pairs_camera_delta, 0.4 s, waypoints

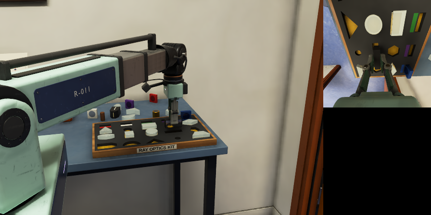R 41 40 1088, 2 94 33, -20 -32 93, 15. Base. Camera 462, -2 -94 -33

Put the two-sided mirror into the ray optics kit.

position x=+1 y=+9 z=-1 rotation rx=+0.0 ry=-0.2 rz=+0.0 grip=-15 | base forward=+0 left=+0 turn_left=+0.0
